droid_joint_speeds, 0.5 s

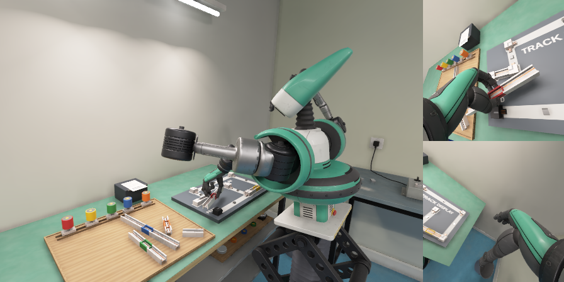R joints 131 89 -64 111 -81 111 -156, 328 -400 1265, 0 0 -100, 100 0 0, 96, tips 15 -12 123, 21 106 124, 4 106 125, -13 107 122, -28 104 102. L joints 109 41 -111 134 60 -90 117, 377 103 897, -13 0 -99, -92 -38 12, 17, tips 15 -31 124, 24 -64 125, 6 -64 124, -10 -43 56, -22 -42 51. Torso joints 240. Base. Camera -231 833 1351, 64 -74 -21, -75 -66 3

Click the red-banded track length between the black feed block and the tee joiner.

[0.00, 0.01, 0.00, 0.01, 0.00, -0.01, 0.00, 0.00, 0.000, 0.000, 0.000, 0.000, 0.000, 0.000, 0.000, 0.000, 0.000, 0.000, 0.000, 0.000, 0.000, 0.000, 0.000, -0.07, -0.44, 0.10, -0.07, 0.03, 0.09, -0.16, 0.97, 0.000, 0.000, 0.000, 0.000, 0.000, 0.000, 0.000, 0.000, 0.000, 0.000, 0.000, 0.000, 0.000, 0.000, 0.000, 0.003, 0.000, 0.000, 0.000]
